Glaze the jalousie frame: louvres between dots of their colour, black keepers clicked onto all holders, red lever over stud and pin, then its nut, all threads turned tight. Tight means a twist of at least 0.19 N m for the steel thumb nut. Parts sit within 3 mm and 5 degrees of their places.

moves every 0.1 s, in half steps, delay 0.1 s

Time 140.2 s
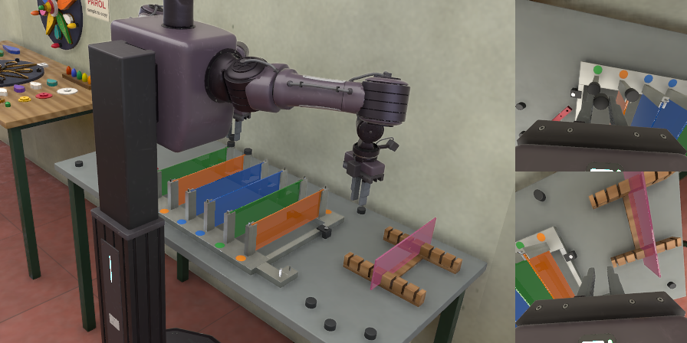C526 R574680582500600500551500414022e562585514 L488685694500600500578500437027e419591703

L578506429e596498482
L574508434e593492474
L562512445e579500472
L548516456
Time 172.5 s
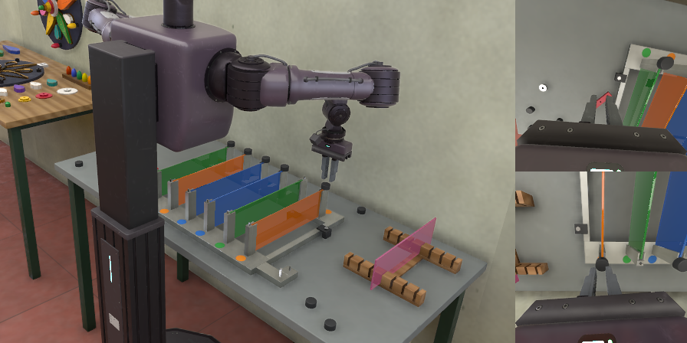C526 R561686629501600500422500563016e570592560 L446680707500600500578500437016e378587693

R575476530508494494500e497470514
R588500535508494494500e495488525
R582528534507494493500
R569552529507494493500
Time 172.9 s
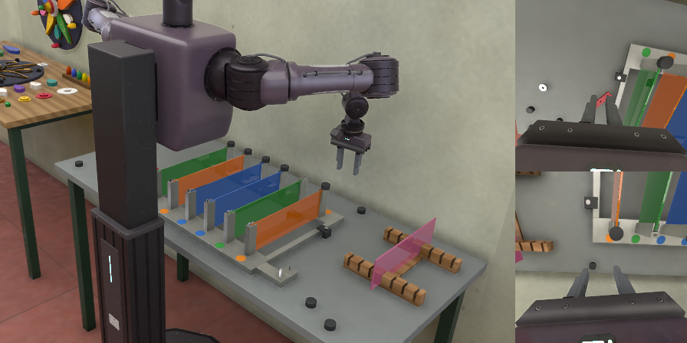C526 R578683636504600506419500559045e570587563 L446680707500600500578500437016e378587693

R558574522507496496500
R547586517505498497500
R534584511505498497500
R523572509505498497500
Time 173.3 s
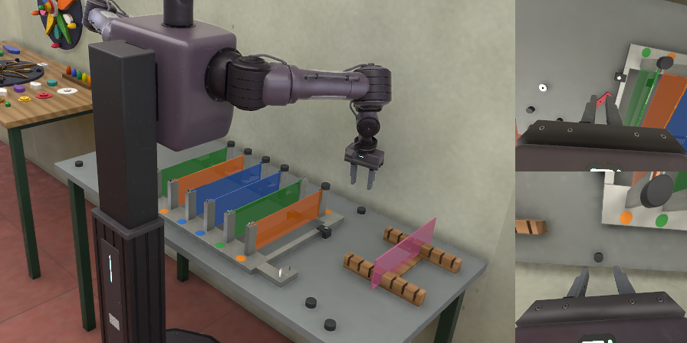C526 R590700642507599510418500557045e568595570 L446680707500600500578500437016e378587693

R512552504
R503532498
R498514497
hold
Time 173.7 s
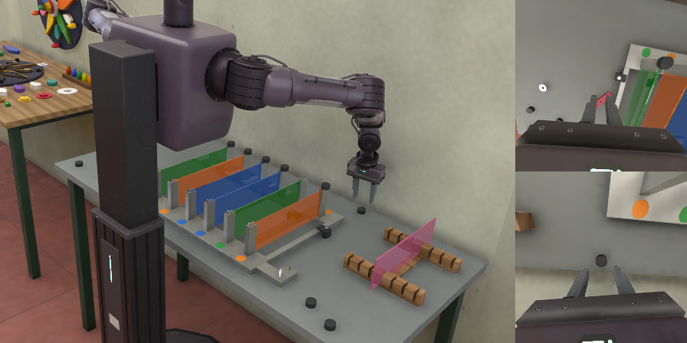C526 R593710643508599511417500556045e566602573 L446680707500600500578500437016e378587693

R499500498
hold
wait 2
R501512497
R501528497
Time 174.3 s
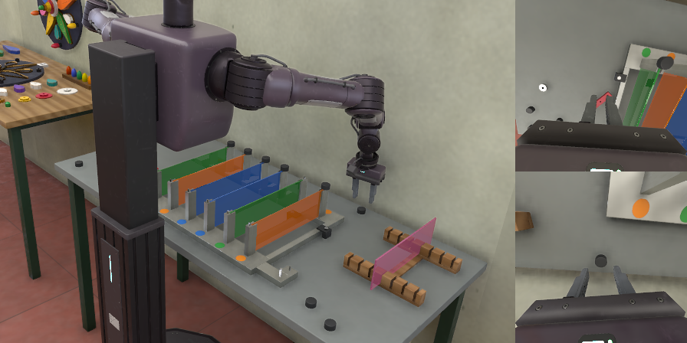C526 R592710643508599511417500556045e566603574 L446680707500600500578500437016e378587693

R499540498
R500544500500500500460
R499534498500500500460
R498520497500500500460
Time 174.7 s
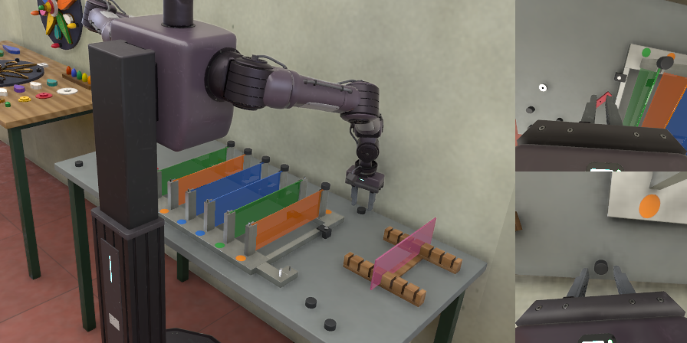C526 R593718643508599511417500556045e563608577 L446680707500600500578500437016e378587693

hold
R498500497502500499463
hold
hold
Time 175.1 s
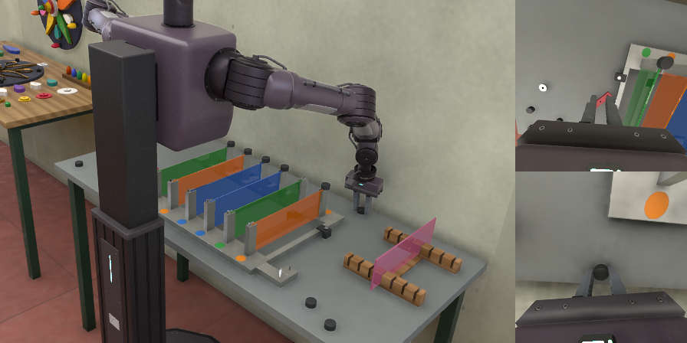C526 R593721643508599511417500556026e563610577 L446680707500600500578500437016e378587693

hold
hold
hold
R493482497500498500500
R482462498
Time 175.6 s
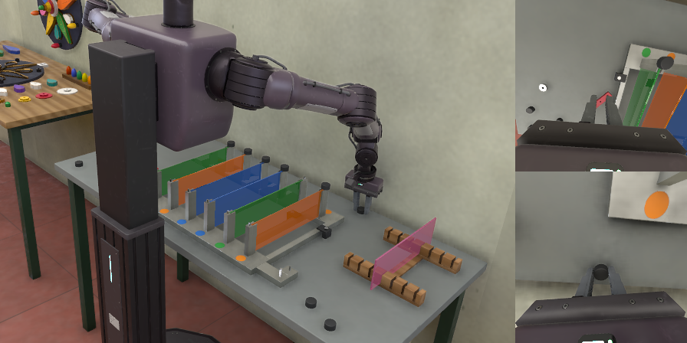C526 R592721643508599512417500556026e563610577 L446680707500600500578500437016e378587693

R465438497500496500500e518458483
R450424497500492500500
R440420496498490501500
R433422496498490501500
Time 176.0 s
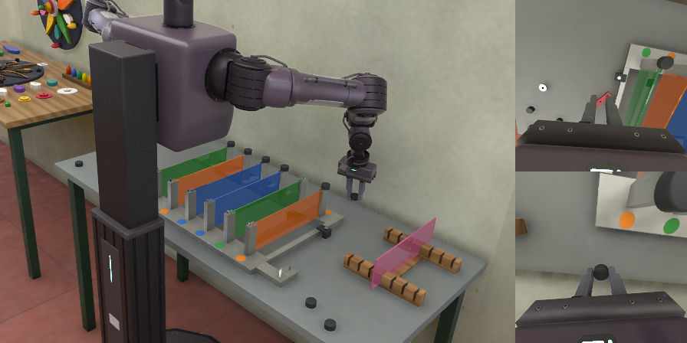C526 R584707643508599512415501552027e567601572 L446680707500600500578500437016e378587693

R428426497500488500500
R427430498500488500500
R424442497498488501500e501470502
R420454498499488503500e499476506
